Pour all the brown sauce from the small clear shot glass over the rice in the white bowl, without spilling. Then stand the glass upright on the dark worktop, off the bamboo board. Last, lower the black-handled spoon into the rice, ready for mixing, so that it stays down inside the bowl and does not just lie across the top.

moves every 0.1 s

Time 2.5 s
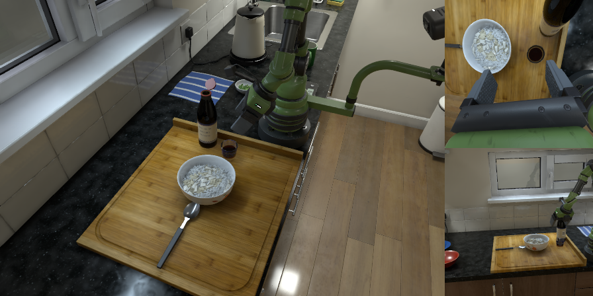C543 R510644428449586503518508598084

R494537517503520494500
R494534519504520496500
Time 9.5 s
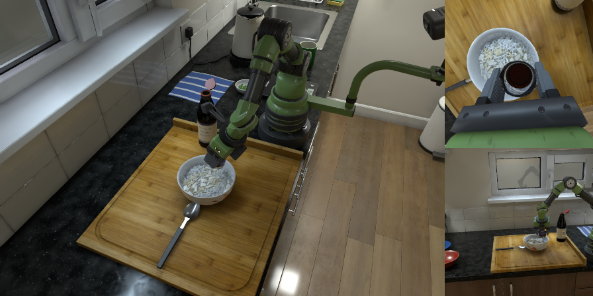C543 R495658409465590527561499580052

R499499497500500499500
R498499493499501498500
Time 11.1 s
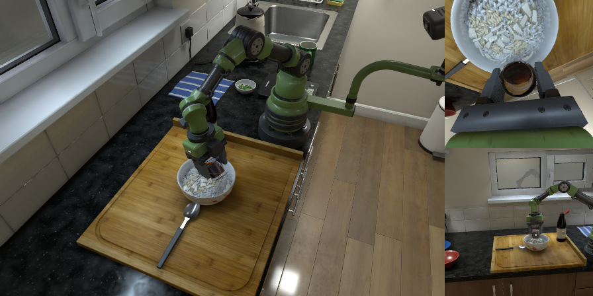C543 R493658398523597494570488571052

R499501500489503487500
R499500500489503487500
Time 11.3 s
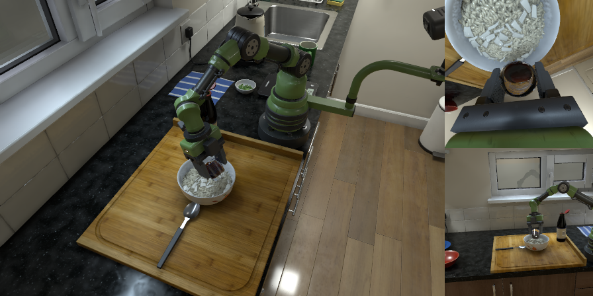C543 R493659398532594486570487570052

R499500500489504487500
R499500500489504487500
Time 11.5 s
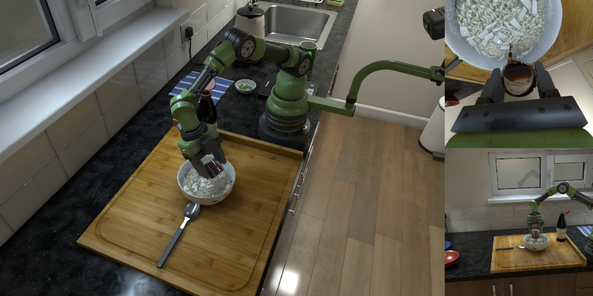C543 R493659398539590479570486570052

R498500500489503487500
R498500500489503487500
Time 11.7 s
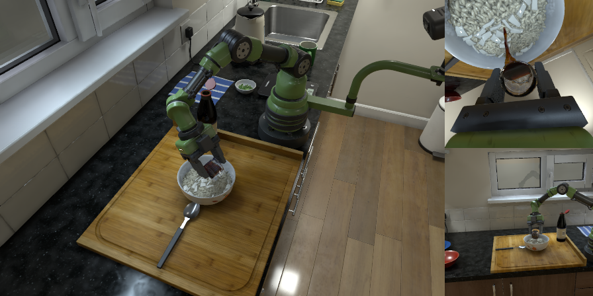C543 R493659398545585472571485569052

R498500500489503487500
R498500501489504487500
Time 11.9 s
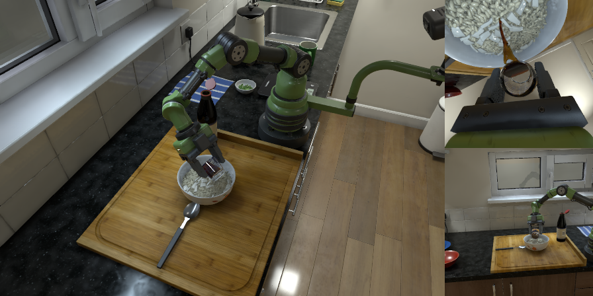C543 R493659398551579466571484569052

R498501501488503487500
R498500501488503488500
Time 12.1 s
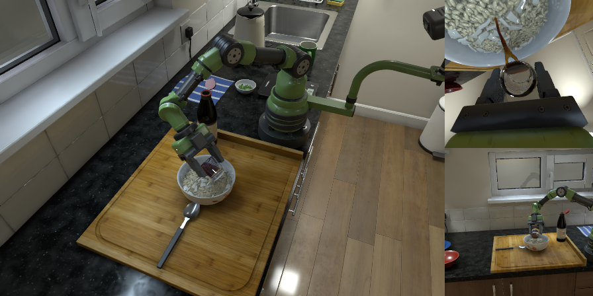C543 R492659398555574462571483568052

R498500501488503488500
R498500502488504488500
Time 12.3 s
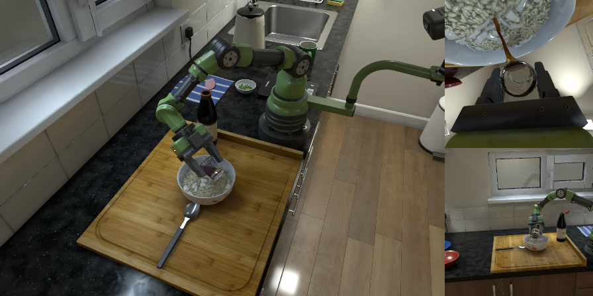C543 R492659399560565454571483569052

R497500502487504487500
R497499502486504486500
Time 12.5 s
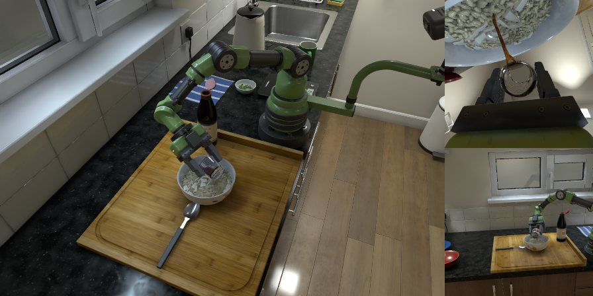C543 R492659399564557448571483568052

R497498502485504485500
R497498503485504486500
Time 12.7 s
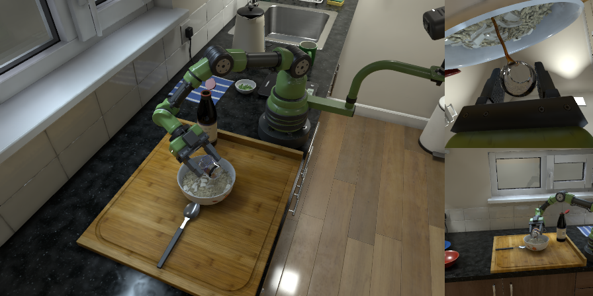C543 R491659399567547442571482568052

R497498502488503489500
R498498502491502492500
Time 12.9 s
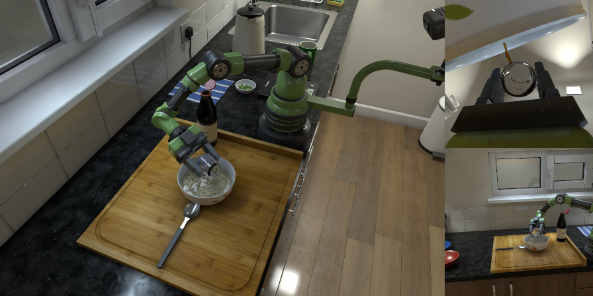C543 R491659400569537437571483568052

hold
R500499500498501498500
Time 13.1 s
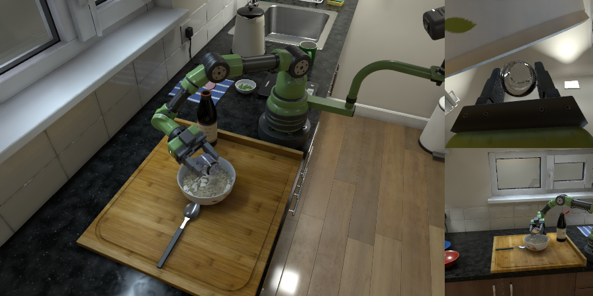C543 R490658400569532435571483568052

R500500500
hold
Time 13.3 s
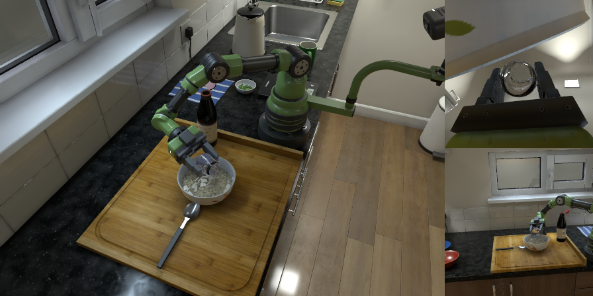C543 R490658400569531435571483568052

hold
hold
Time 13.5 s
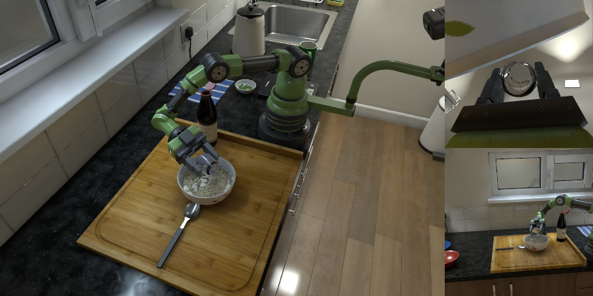C543 R490658400569531435572483568052

hold
hold
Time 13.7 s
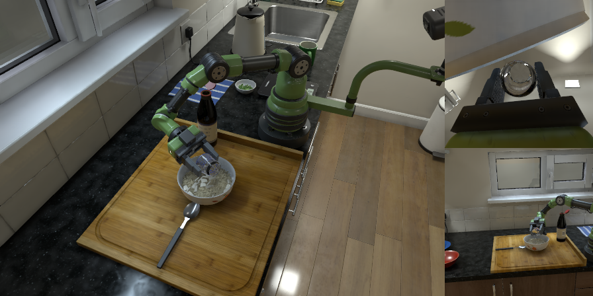C543 R490658400569531435572483568052

hold
hold
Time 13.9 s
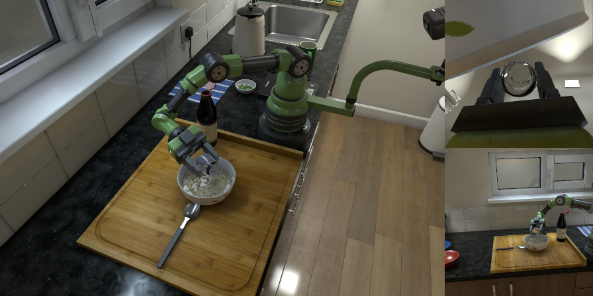C543 R490658400569531435572483568052

hold
hold
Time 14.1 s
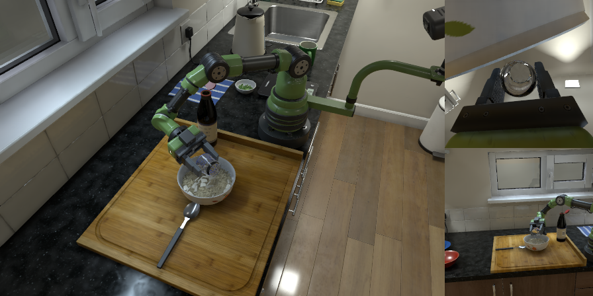C543 R490658400569531435572483568052

hold
hold
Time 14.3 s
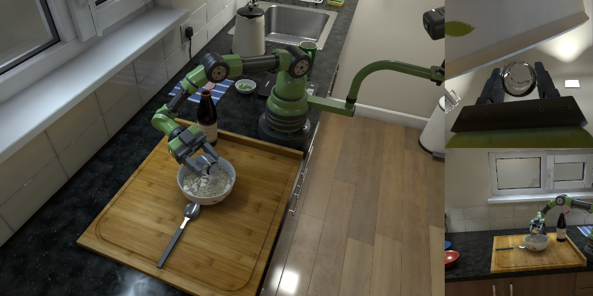C543 R490658400569531435572483568052

R500498500502499502500
R501496499505498505500
